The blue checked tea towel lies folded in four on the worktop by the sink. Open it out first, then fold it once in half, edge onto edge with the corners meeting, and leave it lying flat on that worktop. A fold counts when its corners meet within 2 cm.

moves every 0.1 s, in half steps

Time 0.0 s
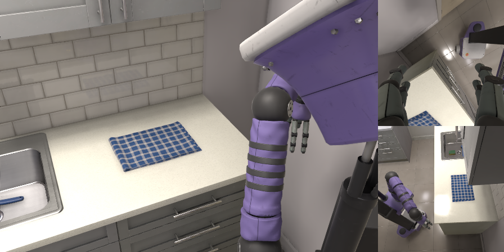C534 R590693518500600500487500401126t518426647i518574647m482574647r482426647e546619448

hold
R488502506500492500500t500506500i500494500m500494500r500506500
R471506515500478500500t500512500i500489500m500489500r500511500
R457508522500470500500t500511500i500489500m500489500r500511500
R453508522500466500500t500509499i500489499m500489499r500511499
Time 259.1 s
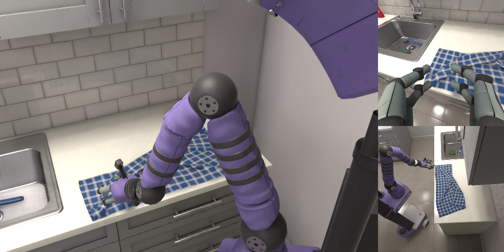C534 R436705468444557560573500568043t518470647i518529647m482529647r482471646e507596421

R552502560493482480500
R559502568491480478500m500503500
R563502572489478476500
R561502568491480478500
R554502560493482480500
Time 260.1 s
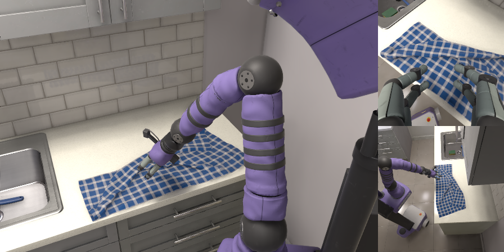C534 R463707497454582534547489588050t518467647i518533647m482533647r482467646e535595438

R552502562493482480500e577530569
R561502572489478476500
R563502574489478476500
R565502576491478476500
R565504574491478474500
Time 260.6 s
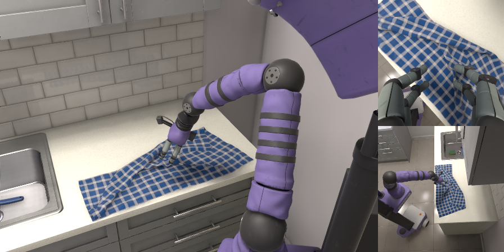C534 R480708517468593519525489596050t518467647i518533647m482533647r482467646e553605457

R565504574489478474500
R563506574489480474500
R563510576491480474500e502552556
R559516574491478474500e496556558
R559524574493480476500e488558556
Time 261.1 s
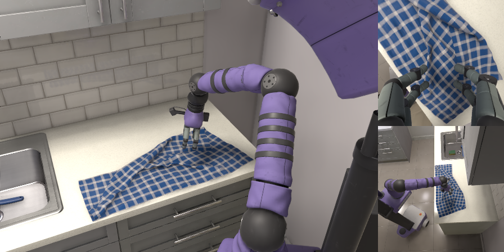C534 R498711537489599505503496600050t518467647i518533647m482533647r482467646e556619473

R555534574495486482500e488558552
R549542570495490486500e490560546
R540544563498492490500
R530540549498494492500
R523530535500496494500
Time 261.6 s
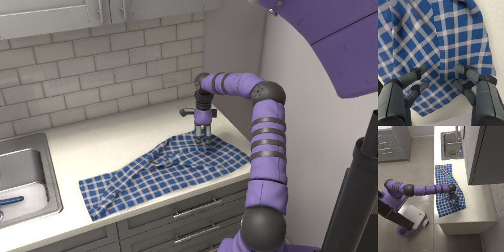C534 R510722554499600500494500600050t518467647i518533647m482533647r482467646e553635485

R515520523500498496500
R506508512
hold
hold
hold
hold
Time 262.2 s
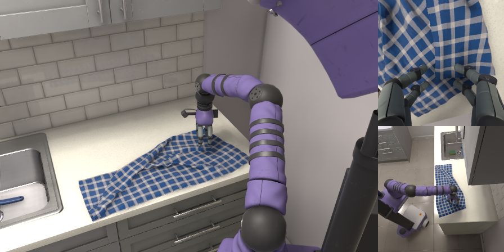C534 R511724556500600500493500600050t518467647i518533647m482533647r482467646e552638487

R500514500500502500500
R502528502500504500500
R502534502502506502500
R502532502502506502500
R502526502500504500500
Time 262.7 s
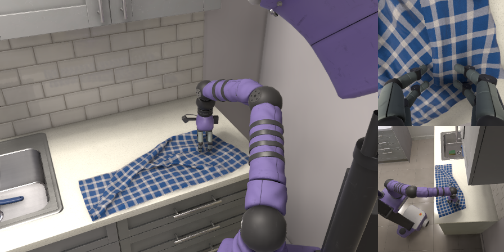C534 R512731557499600501497499600050t518467647i518533647m482533647r482467646e552641488

R498518500
R500508500
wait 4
R500502500
hold
R500504500
hold
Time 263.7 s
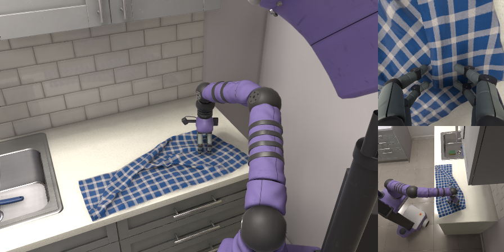C534 R512733557500600501498499600050t518467647i518533647m482532646r482467646e551642489

Rm500501500
Rt500503500i500497500m500498500r500502500
Rt500509500i500492500m500492500r500508500
Rt500502500i500498500m500498500r500502500
R500504498t500506498i500490498m500490498r500509498
Rt500511496i500482495m500483495r500517495
Rt500515496i500478494m500478494r500521494
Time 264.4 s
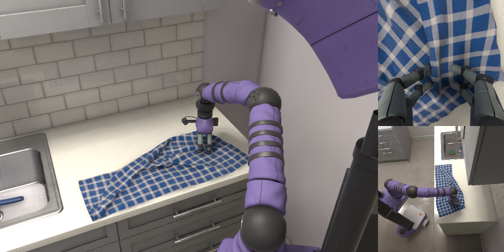C534 R512733557500600501498499600030t518476645i518522645m482522645r482477645e551642489

Rt500512497r500517495
R500500500t500509498i500489497m500489497r500511497
R500502500t500504500i500496500m500496500r500504500
Rt500500501i500502502m500500502r500500502
R500502500t500499502i500504503m500502503r500498503
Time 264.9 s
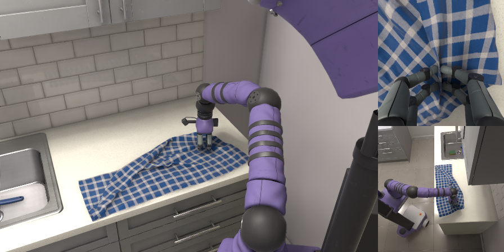C534 R512734557500600500498500600004t518488643i518508642m482508642r482490643e551642489

Rt500498502i500505503m500504503r500497502
R500502500i500504503m500504503r500497502
R500504500t500498502i500503502m500504502
Ri500503502m500504502r500497502
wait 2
R500504500
Ri500503502m500503502
hold
Ri500503501
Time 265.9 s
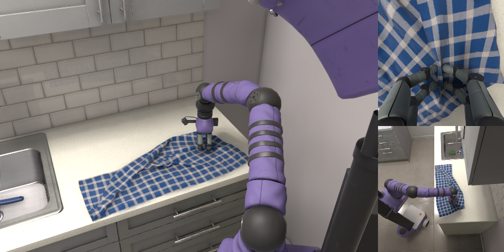C534 R512733557500600501498499600009t518487646i518512645m482512645r482487646e551642489

R500504500
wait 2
R500492500i500502501
R500486500t500499501i500503501m500503501r500498501
R500490500t500498501m500503501
hold
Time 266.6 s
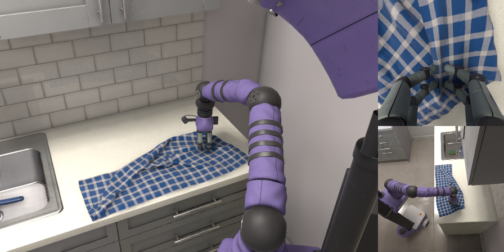C534 R512732557500600500498500600014t518485647i518515646m482515647r482485647e551641489

Rr500499500
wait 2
R500498498t500505500i500496500m500496500r500504500
R500498496t500506498i500493498m500492497r500507497
Rt500511496i500486495m500485494r500515494
Rt500513494i500481491m500480491r500520491
R502498500i500485493r500515493
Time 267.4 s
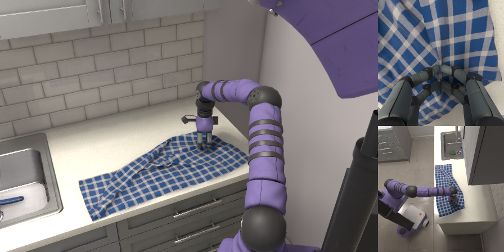C534 R512731556500600500498500600000t518491645i518508644m482508644r482492644e551641488

hold
R500498500r500515493
hold
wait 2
R502482500
R504464502
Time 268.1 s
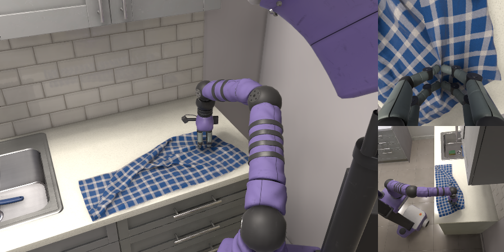C534 R512730556500600500498500600000t518492645i518508644m482507644r482492644e551640488

R506452504500502500500
R506454504
R504472502
R500490500
hold
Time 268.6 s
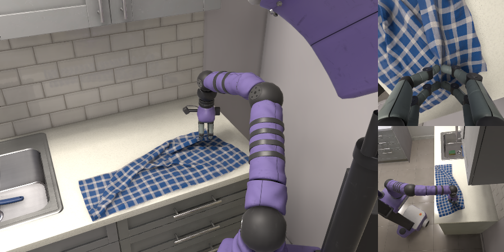C534 R513721557500600500499500600000t518492645i518508644m482507644r482492644e551636486

hold
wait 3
R504478502500494498500
R510454506498488498500
R514434505498480500500e506490494
R520426505500474500500e512486490
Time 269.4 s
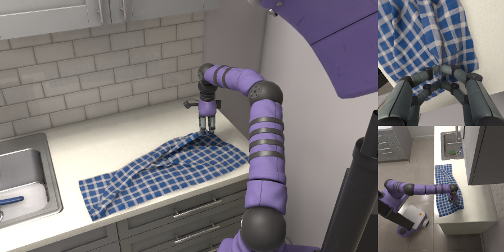C534 R514712558500600499490501599000t518492645i518508644m482507644r482492644e551635485

R532422499500472500500e517476483
R542428488500470500500e525470477
R553458478500472500500e541470470
R557488468500476500500
R547504470500486500500
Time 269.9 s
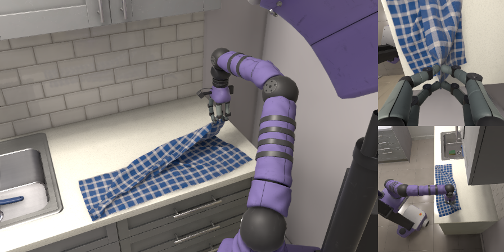C534 R527698554500600500464500593000t519492645i518508644m482507644r482492644e560627478

R533508477498494500500
R518506487
hold
hold
hold
hold
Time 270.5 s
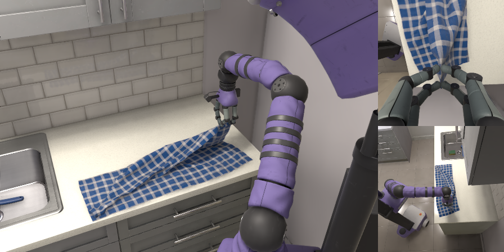C534 R531700550500600499462501592000t519492645i518508644m482507644r482492644e564625475

hold
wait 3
R514512489502496500500
R527526479502492500500
R539536473500488500500
R543546470500484500500
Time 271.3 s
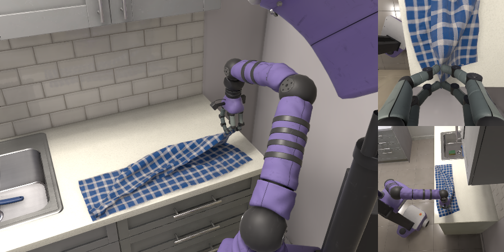C534 R538706546501600500455500589000t519492645i518508644m482507644r482492644e569623472

R545554468500482500500e547504482
R543556468500482500500
R537554473500486502500
R527548479500492500500
R521536485
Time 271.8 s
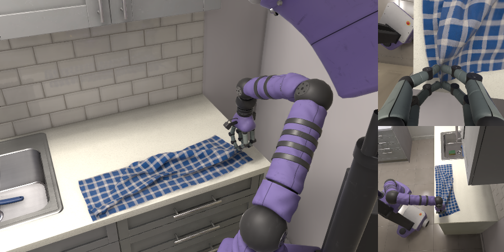C534 R548720539500600500444500583000t519492645i518508644m482507644r482492644e579625469

R514526489
R508514494
hold
hold
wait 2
R506506494
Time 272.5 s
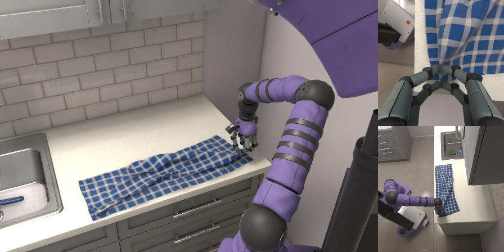C534 R549723537501600500445500583000t519492645i518508644m482507644r482492644e580626469

R512514488500500502500
R513518483
R513522485
R508524492e512512502
R504524498
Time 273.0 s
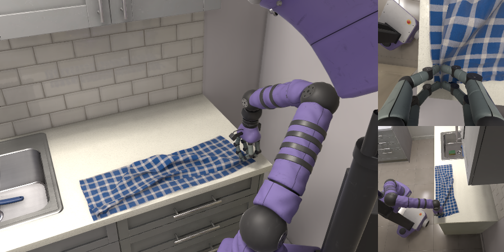C534 R552729534500600500445499583000t519492645i518508644m482507644r482492644e583627467

R498520504
R496516506
R496510504t500506497i500491496m500491496r500510496
Rt500498500i500501500m500501500r500499500
Rt500492502i500508502m500509502r500492502
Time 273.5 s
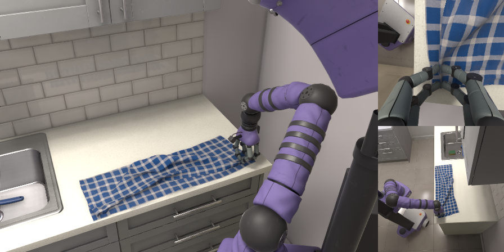C534 R551732535500600500445500583001t519491645i518508644m482508645r482491644e583629469

Rt500491502i500510502m500510502r500490502
Ri500509502
Rt500498500i500504501m500504501r500496501
hold
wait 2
R498476500498498500500t500494500i500506500m500506500r500495500
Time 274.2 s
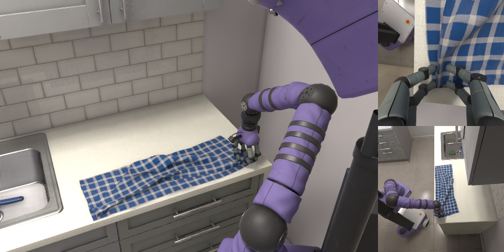C534 R551732535500600500445500583018t519483646i518517647m482517647r482482647e583629469

R494452498498500498500t500491500i500509500m500509500r500492500
R476438491500506498500r500492500
R455438484500510500500e475464481
R435452476500514500500e470468487
R421468473500516500500
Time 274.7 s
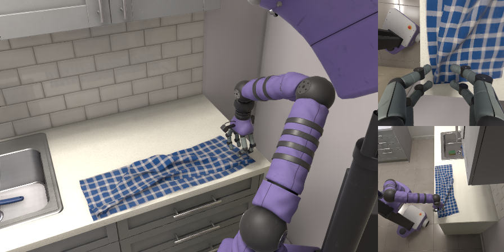C534 R542718532500600500450500587035t519474646i518526647m482526647r482474647e577620465

R413484469500516500500
R411494467500516500500
R411500467498516500500e454486508
R411504469498516500500e456492510
R411508469500516502500e452494510
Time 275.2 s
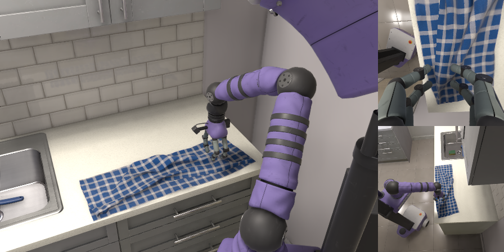C534 R518716523501600499464501593036t519474646i518526647m482526647r482474647e563615466

R413512467500516502500e450494510
R417516469500516500500e450500514
R423520473500514500500e451504516
R437520476500510500500e460506513
R453516482
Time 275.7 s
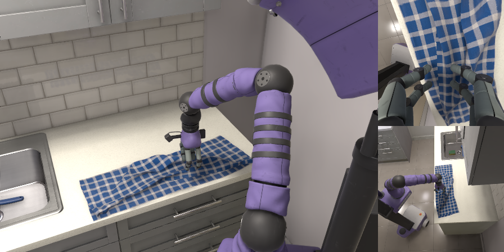C534 R496721515501600500477501597036t519474646i518526647m482526647r482474647e550615470

R478510491
R494502498
hold
hold
R484502499500492500500t500502500i500497500m500497500r500503500
